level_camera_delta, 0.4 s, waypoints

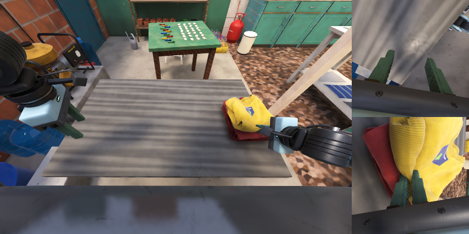R 340 412 241, -2 75 66, 0 -66 75, 7. L -292 299 184, 0 100 0, 35 0 -94, 54. Base. Head 0 54. Camera 502, 0 81 59, 100 0 0

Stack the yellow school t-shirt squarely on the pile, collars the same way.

R500492507497500500538 L500500500 B500500500 E500499
